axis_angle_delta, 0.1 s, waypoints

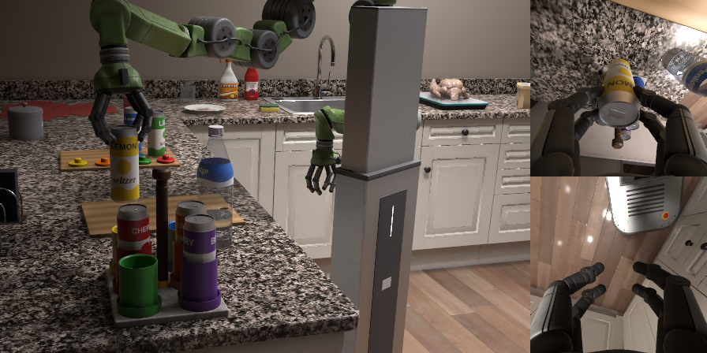R 245 -199 809, 0 0 -100, 12 99 0, 40, tips 18 -28 147, 18 28 146, -18 28 146, -18 -28 146. L -38 830 1179, -22 5 -97, -25 -97 0, 36, tips 19 26 146, 18 -27 146, -18 -28 146, -18 29 146. Base. Camera -1178 1613 1471, 66 -70 -26, -72 -69 3

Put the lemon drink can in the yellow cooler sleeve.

right position: 0.0 0.1 0.0; rotation: 0.61 0.78 0.13 0.1; gripper: 4.0; thumb: 0.0 0.0 0.0; index: 0.0 0.0 0.0; middle: 0.0 0.0 0.0; ring: 0.0 0.0 0.0
left position: 0.0 0.1 0.1; rotation: 0.22 -0.16 -0.96 0.7; gripper: 2.1; thumb: 0.0 -1.6 -0.6; index: 0.2 2.6 -0.9; middle: 0.2 2.9 -1.0; ring: 0.2 -3.0 -1.1
base: -8.2 4.6 0.1
